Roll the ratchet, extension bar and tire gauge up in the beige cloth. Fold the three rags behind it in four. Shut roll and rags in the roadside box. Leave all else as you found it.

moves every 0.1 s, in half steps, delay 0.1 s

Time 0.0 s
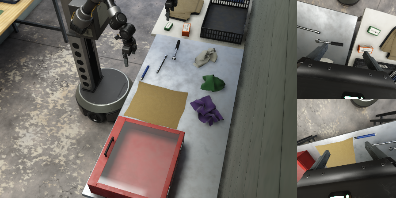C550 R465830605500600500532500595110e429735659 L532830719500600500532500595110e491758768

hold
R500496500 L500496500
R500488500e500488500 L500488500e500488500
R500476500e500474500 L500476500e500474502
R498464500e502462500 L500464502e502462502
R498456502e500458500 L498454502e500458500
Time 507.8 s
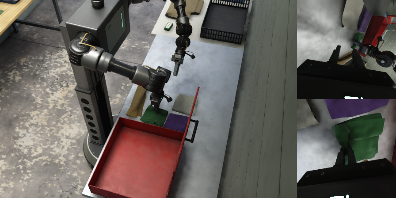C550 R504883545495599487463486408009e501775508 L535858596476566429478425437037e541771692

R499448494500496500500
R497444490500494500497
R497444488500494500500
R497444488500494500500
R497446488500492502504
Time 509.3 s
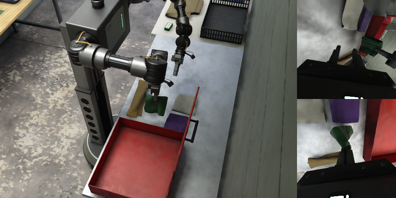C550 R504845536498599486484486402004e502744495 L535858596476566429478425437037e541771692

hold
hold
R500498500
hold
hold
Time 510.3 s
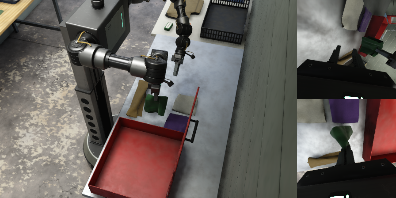C550 R504844536498599486484486402004e502744495 L535858596476566429478425437037e541771692

hold
hold
hold
hold
hold
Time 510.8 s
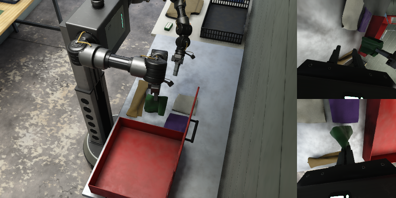C550 R504844536498599486484486402004e502744495 L535858596476566429478425437037e541771692

hold
hold
hold
hold
hold
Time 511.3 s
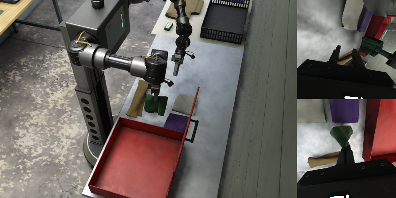C550 R504844536498599486484486402004e502744495 L535858596476566429478425437037e541771692

hold
hold
hold
R500482498500494500500
R498462496500486500500e498460502
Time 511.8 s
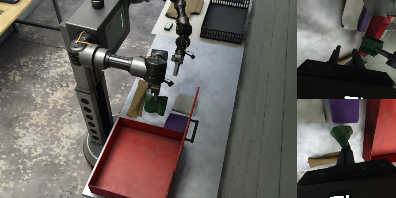C550 R504844536498599486485486402004e502744495 L535858596476566429478425437037e541771692

R497442488498478500500
R494434479498472500500
R493438469498470500500e482434478
R491448461498472502500e478428480
R492462459498472502500e476438476
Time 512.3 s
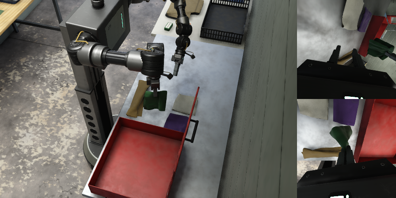C550 R502829531502599485507485401004e500729491 L535858596476566429478425437037e541771692

R492474459498470500500e477464470
R492480455498470500500
R491484447496470500500
R489488437496472500500
R486488431498472500500
